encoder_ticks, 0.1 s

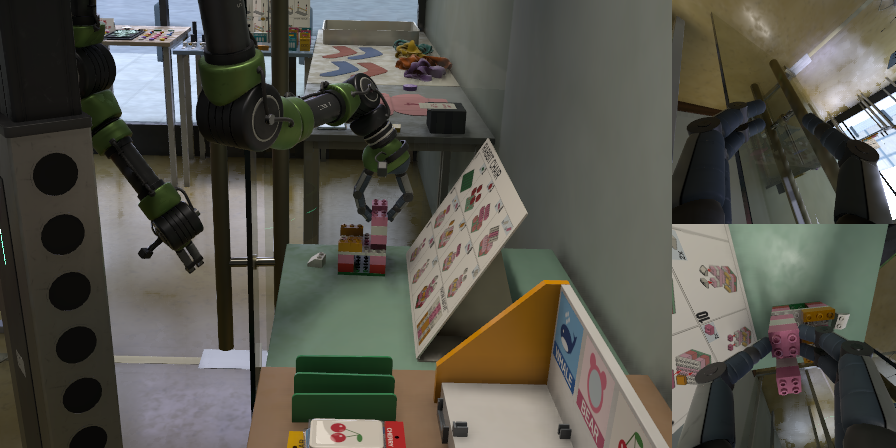R joints -23 4 86 -34 -74 -113, 498 -98 890, -5 3 -100, -78 63 6, 25, tips 0 -20 144, 12 22 146, -12 22 146. L joints -56 -14 54 -44 -100 1, 242 270 724, 43 46 -78, -19 89 42, 41, tips 0 29 145, 12 -28 147, -12 -28 147. Torso joints 785. Base. Camera -406 -1196 1436, 54 75 -37, 81 -58 2
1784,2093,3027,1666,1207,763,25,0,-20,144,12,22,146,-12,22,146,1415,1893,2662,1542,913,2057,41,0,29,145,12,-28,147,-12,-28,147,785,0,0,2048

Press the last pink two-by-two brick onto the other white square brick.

1784,2092,3028,1666,1205,761,25,0,-22,144,12,23,146,-12,23,146,1415,1892,2664,1542,913,2057,41,0,29,146,12,-29,146,-12,-29,146,785,0,0,2048
